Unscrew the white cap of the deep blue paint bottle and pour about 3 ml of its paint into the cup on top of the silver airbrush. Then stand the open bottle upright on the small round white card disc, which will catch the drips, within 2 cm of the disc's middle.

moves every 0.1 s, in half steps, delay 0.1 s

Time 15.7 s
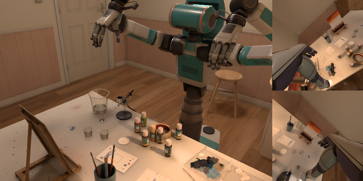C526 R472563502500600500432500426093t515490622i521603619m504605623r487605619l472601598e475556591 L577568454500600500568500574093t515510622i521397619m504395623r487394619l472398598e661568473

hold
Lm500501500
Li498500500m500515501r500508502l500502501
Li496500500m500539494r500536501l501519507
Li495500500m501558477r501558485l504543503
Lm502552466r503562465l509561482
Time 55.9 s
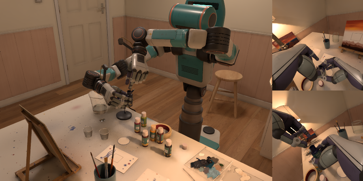C526 R495619477594535497500492400021t516530622i521566623m504566623r488564619l472563607e479622577 L494602478464593490473500596016t515477622i515428623m506464587r492469578l482467571e582556480

L502504500t500496500
L502510502498500500500i500502500
L502518502
L500524502496500498500i500502500
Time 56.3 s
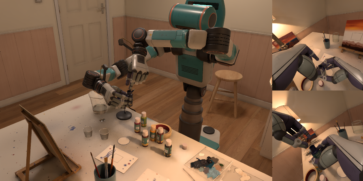C526 R495619477594535497500492400021t516530622i521566623m504566623r488564619l472563607e479622577 L495603478464593489473500596013t516475622i515428623m506464587r492469578l482467571e582556479

L500526502i500502500e494504502
L500526504498500498500t500497499r500500499l501500500
L502518502t500492498i501505499m500502496r500501496l501501497
L502512502498500500500t499500500i500500501m499500500r500500499l500500501
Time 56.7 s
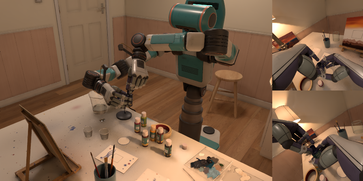C526 R495619477594535497500492400021t516530622i521566623m504566623r488564619l472563607e479622577 L494609478466593488473503596011t516473622i515431623m506464587r492469578l482467570e580557479

Lt499500500l500500501
Lt500497499i500503499m500500499r500500498l501500499
Lt500502501i499500500m500500501r500500501l500500501
Lt500499501i500503500
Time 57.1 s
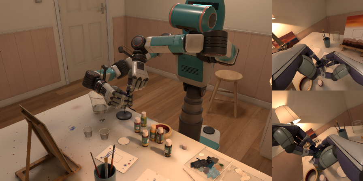C526 R495619477594535497500492400021t516530622i521566623m504566623r488564619l472563608e479622577 L495610478466593487473504596007t515470621i515432623m506464586r492469577l482468570e580558479

Lt500498501i500500501
Lt500496500i501504499
Lt500495500i501505499
Lt500496500i500503500
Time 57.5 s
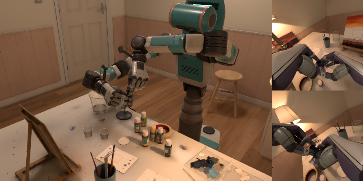C526 R495619477594535497500492400021t516530622i521566623m504566623r488564619l472563608e479622577 L495610478466593487473504596003t515468622i516435623m506464586r492469578l481468571e580558479

Lt500496500i499494501
Lt500497498i500498500m500500499r500500499l501500500
Lt501494497i501504499m501501496r500501496l501500497
L502500500m501502496l502501496
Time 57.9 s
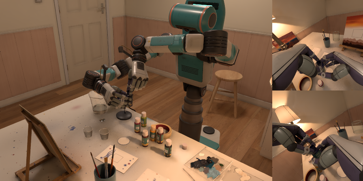C526 R495619477594535497500492400021t516530622i521566623m504566623r488564619l472563607e479622577 L495610478466593487473503596001t515465622i515433623m506464587r492469578l482468571e580558479

Lt500494498i500505499m501502496r500501496
Lm500502496r500501496l502501496
R500498502 Lm500502496r500501496l501501496
Lm500501496r500501496
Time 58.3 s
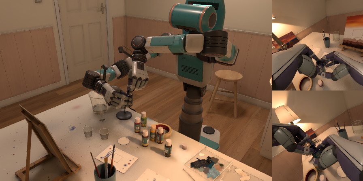C526 R495619477594535497500492400021t516530622i521566623m504566623r488564619l472563607e479622577 L495611478466593487473504596000t515464621i515435622m507466582r492470574l483469566e580558479

Lt501494498m500501496r500501496l501500497
Lm500501496r500501496
hold
Lm500500497r500500496l500499498
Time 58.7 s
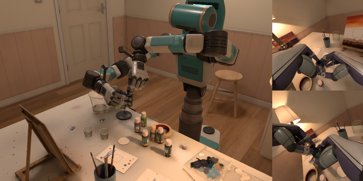C526 R495619477594535497500492400021t516530622i521566623m504566623r488564619l472563607e479622577 L495610478466593487473504596000t515464621i515435622m507467577r492471570l484470562e580558479

hold
hold
Lt500494498m500500498r500500497
hold
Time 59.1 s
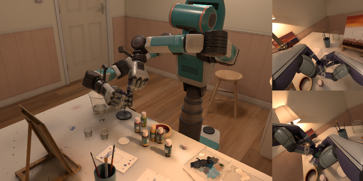C526 R495619477594535497500492400021t517530622i521566623m504566623r488564619l472563607e479622577 L495610478466593487473504596000t515464621i515435622m507467574r492471567l483469559e580558479

hold
Rr500498499
Rt500513496i500495499m500498499r500501500l500503500
Rt499500499i500503500m500504500r500505500l500509500
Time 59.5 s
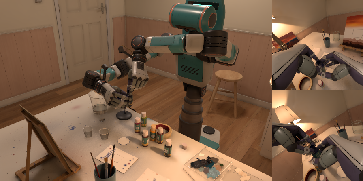C526 R495619477594535497500492400021t516530622i521566623m504566623r488564619l472563608e479622577 L495610478466593487473504596000t515464621i515435622m507467573r492471566l483469559e580558479

Rt499491500i500508500m500508500r500510500l500510500
Rt499489500i500508500m500508500r500510500l500511500
Rt499490500i500507500
Rt499496500i500503500m500502500
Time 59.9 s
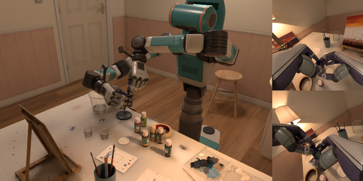C526 R495619477594535497500492400034t516524622i521573623m504573623r487573619l472573608e479622577 L495611478466593487473504596000t515464621i515435622m507467573r492471566l483469559e580558479

Rt500499500
R498498500t500499500i500501500m500501500r500501500l500502500
R486494501t500497500i500503500m500503500r500503500l500503499
R468486503
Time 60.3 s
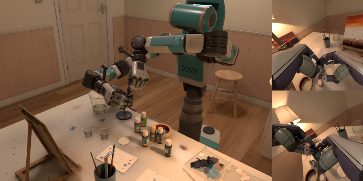C526 R494619477594535497500492400041t515520622i521576623m504575623r487576619l472577607e479622577 L495611478466593487473504596000t515464621i515435622m507467573r492471566l483469559e580558479

R444478501
R430472501 L500500500
R440474501 L498508496500502500500
R458482502 L496520490500508500500
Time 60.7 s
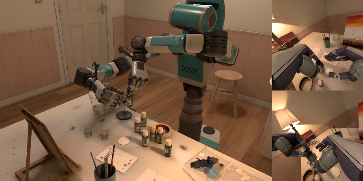C526 R483615478594535497500492400046t515517622i521578623m504578623r487579619l472580607e479615572 L495611478466593487473504596000t515464621i515435622m507467573r492471566l483469559e580558479

R480492501 L491538482500514500500
L487556473502520500500
L486570465504526502500e517540475
R502498500e500504502 L484578461504528502500e521542475
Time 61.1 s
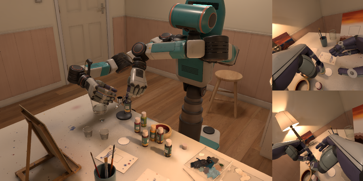C526 R477613478594535497500492400047t515517622i521578623m504578623r487579619l472580607e480609568 L492619474465593491483503598000t515464621i515435622m507467573r492471566l483469559e581564476

Re498496500 L484572463502526502500e517544479
L485560469500522502500e515538483
L491542480500516502500e509530488
L495526488502510502500e508516492
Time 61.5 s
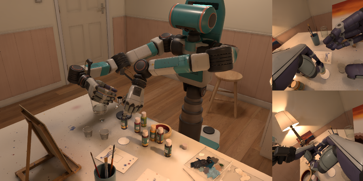C526 R477613478594535497500492400047t515517622i521578623m504578623r487579619l472580607e479609568 L489635466463593500502501600000t515464621i515435622m507467573r492471566l483469559e585573471

L498510494502506502500
hold
L502498502
hold
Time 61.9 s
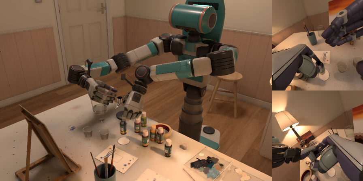C526 R477613478594535497500492400047t515517622i521578623m504578623r487579619l472580607e479609568 L488639465462593503507500600000t515464621i515435622m507467573r492471566l483469559e586575470

hold
L500498500
hold
hold
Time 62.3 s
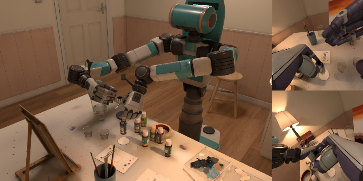C526 R477613478594535497500492400047t515517622i521578623m504578623r487579619l472580607e479609568 L488639465462592502507500600000t515464621i515435622m507467573r492471566l483469559e586575470

hold
hold
hold
hold
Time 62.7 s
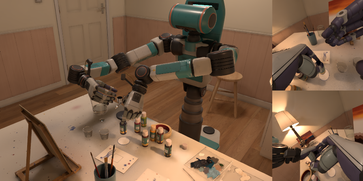C526 R477613478594535497500492400047t515517622i521578623m504578623r487579619l472580607e479609568 L488639465462592503507500600000t515464621i515435622m507467573r492471566l483469559e586575470

hold
hold
hold
hold
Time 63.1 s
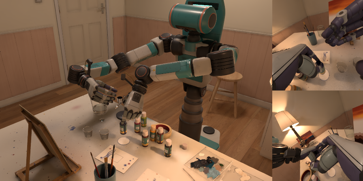C526 R477613478594535497500492400047t515517622i521578623m504578623r487579619l472580607e479609568 L488639465462592502507500600000t515464621i515435622m507467573r492471566l483469559e586575470

hold
hold
hold
hold
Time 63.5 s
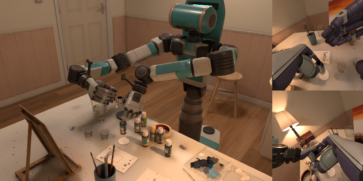C526 R477613478594535497500492400047t515517622i521578623m504578623r487579619l472580607e479609568 L488639465462592502507500600000t515464621i515435622m507467573r492471566l483469559e586575470

hold
hold
hold
hold
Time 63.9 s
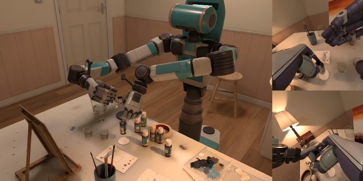C526 R477613478594535497500492400047t515517622i521578623m504578623r487579619l472580607e479609568 L488639465462592502507500600000t515464621i515435622m507467573r492471566l483469559e586575470

hold
hold
hold
hold
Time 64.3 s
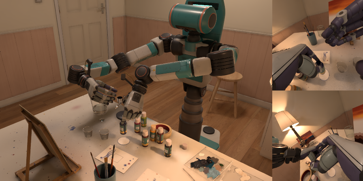C526 R477613478594535497500492400047t515517622i521578623m504578623r487579619l472580607e479609568 L488639465462592502507500600000t515464621i515435622m507467573r492471566l483469559e586575470

hold
hold
hold
hold
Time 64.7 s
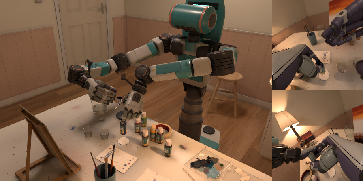C526 R477613478594535497500492400047t515517622i521578623m504578623r487579619l472580607e479609568 L488639465462592502507500600000t515464621i515435622m507467573r492471566l483469559e586575470

hold
hold
hold
hold
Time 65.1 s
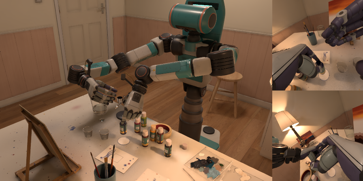C526 R477613478594535497500492400047t515517622i521578623m504578623r487579619l472580607e479609568 L488639465462592502507500600000t515464621i515435622m507467573r492471566l483469559e586575470

hold
hold
hold
hold
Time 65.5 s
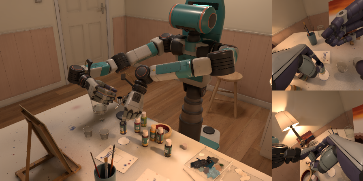C526 R477613478594535497500492400047t515517622i521578623m504578623r487579619l472580607e479609568 L488639465462592502507500600000t515464621i515435622m507467573r492471566l483469559e586575470

hold
hold
hold
hold
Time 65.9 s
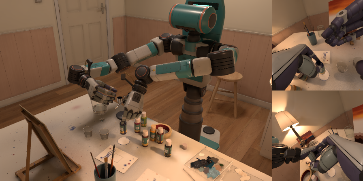C526 R477613478594535497500492400047t515517622i521578623m504578623r487579619l472580607e479609568 L488639465462592502507500600000t515464621i515435622m507467573r492471566l483469559e586575470

hold
hold
hold
hold
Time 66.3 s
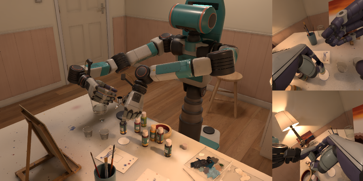C526 R477613478594535497500492400047t515517622i521578623m504578623r487579619l472580607e479609568 L488639465462592502507500600000t515464621i515435622m507467573r492471566l483469559e586575470

hold
L500506502
L500514502
L500526502
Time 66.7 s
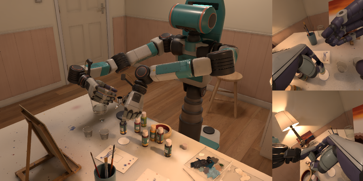C526 R477613478594535497500492400047t515517622i521578623m504578623r487579619l472580607e479609568 L488639465462592502507500600000t515464621i515435622m507467573r492471566l483469559e586575470

L502536502
L502538502
L500530502
L500520502
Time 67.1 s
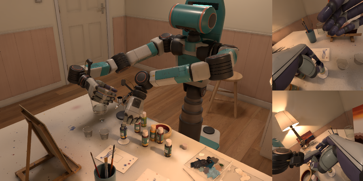C526 R477613478594535497500492400047t515517622i521578623m504578623r487579619l472580607e479609568 L488647465462592502507500600000t515464621i515435622m507467573r492471566l483469559e585580470

L500510500
L502506500
L502504500
hold
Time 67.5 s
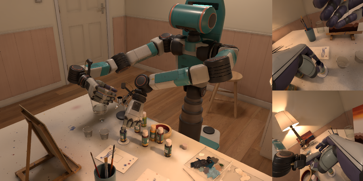C526 R477613478594535497500492400047t515517622i521578623m504578623r487579619l472580607e479609568 L488650465462592502507500600000t515464621i515435622m507467573r492471566l483469559e584582470

hold
hold
hold
hold
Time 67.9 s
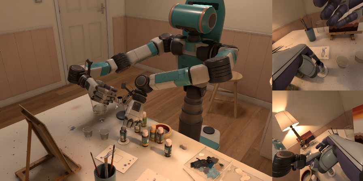C526 R477613478594535497500492400047t515517622i521578623m504578623r487579619l472580607e479609568 L488650465462592502507500600000t515464621i515435622m507467573r492471566l483469559e584582470

Li501505499r499499498
Lt501497500i501503500r500500499
Lt500499500i500501500r500500499
Lt500501500i500499500r500501500l500500501
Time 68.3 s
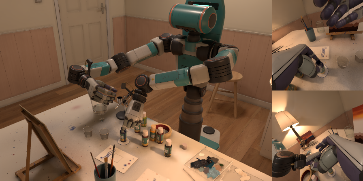C526 R477613478594535497500492400047t515517622i521578623m504578623r487579619l472580607e479609568 L488650465462592502507500600000t515464621i516435622m507467573r492471566l483469559e584582470

Ll500500501
Lt500501500i500499500l501500500
Lt500501500i500498500l501500500
Lt500502500
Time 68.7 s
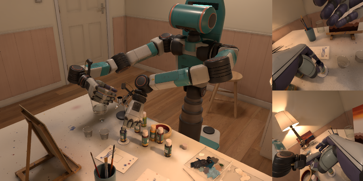C526 R477613478594535497500492400047t515517622i521578623m504578623r487579619l472580607e479609568 L488650465462592502507500600000t515465621i516433622m507468573r492472567l483469559e584582470

Lr500499500
hold
Li500501500
L500496502t500501500i499500500
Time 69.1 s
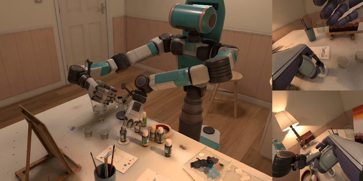C526 R477613478594535497500492400047t515517622i521578623m504578623r487579619l472580607e479609568 L488650465462592502507500600002t515467621i516432623m507468573r492471567l483469559e584582470

L500492502t500508500i499495500m500499503r500500503l500500503e500488502
L500482500t500511500l500501505
L502468500i500495500m499498510r499500503l500500506
L502454500m499498509r499500503l500500506
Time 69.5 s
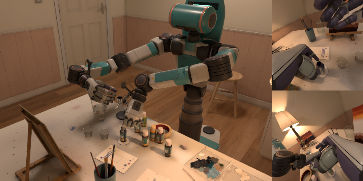C526 R477613478594535497500492400047t515517622i521578623m504578623r487579619l472580607e479609568 L488649465462592502507500600010t515473621i515429623m507467575r492471569l483469561e584580470

L500440502t500503501m500498506r499499503
L500434502m500499503r500499503l500498506e510464502
L500436500m500499503r500499503l500498504e510460504
L500448500m500499503r500499503l500498504
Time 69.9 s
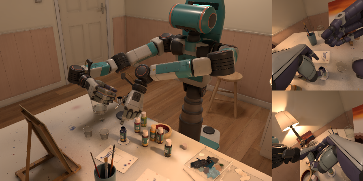C526 R477613478594535497500492400047t515517622i521578623m504578623r487579619l472580607e479609568 L488636465462592502507500600018t515479622i515426623m507465583r492470574l482469566e586574470

L500464500m500499503r500499502
L500480500
L500490500
hold
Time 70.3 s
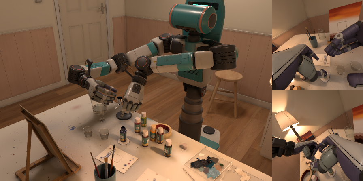C526 R477613478594535497500492400047t515517622i521578623m504578623r487579619l472580607e479609568 L488628465462592503507500600019t515479622i515426623m507464586r492469578l482468570e587570471

hold
hold
hold
hold
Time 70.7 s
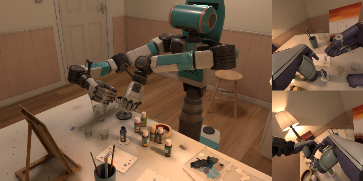C526 R477613478594535497500492400047t515517622i521578623m504578623r487579619l472580607e479609568 L488628465462592502507500600019t515479622i515426623m507464587r492469578l482468570e587570471

hold
hold
hold
hold
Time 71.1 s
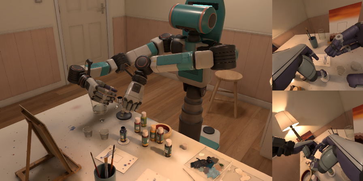C526 R477613478594535497500492400047t515517622i521578623m504578623r487579619l472580607e479609568 L488628465462592502507500600019t515479622i515426623m507464587r492469578l482468570e587570471

hold
hold
hold
hold
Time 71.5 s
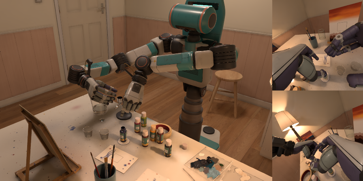C526 R477613478594535497500492400047t515517622i521578623m504578623r487579619l472580607e479609568 L488628465462592502507500600019t515479622i515426623m507464587r492469578l482468570e587570471

hold
hold
hold
hold
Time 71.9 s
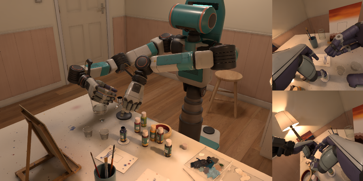C526 R477613478594535497500492400047t515517622i521578623m504578623r487579619l472580607e479609568 L488628465462592502507500600019t515479622i515426623m507464587r492469578l482468570e587570471

done
